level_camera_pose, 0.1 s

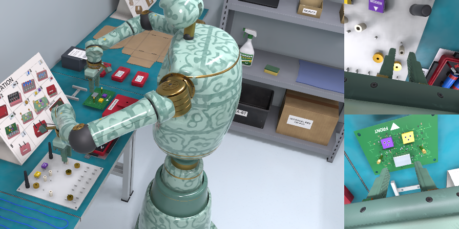R -266 1161 1671, -1 100 0, -30 0 -95, 48. L -308 1184 1206, 0 100 0, 29 0 96, 24. Base. Camera 1226, 6 61 79, 100 -10 0
R434790668499600500470500405048 L423796551500600500529500596024 B500500500

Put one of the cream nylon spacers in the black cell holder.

R433790668 L423800551500600500529500596024
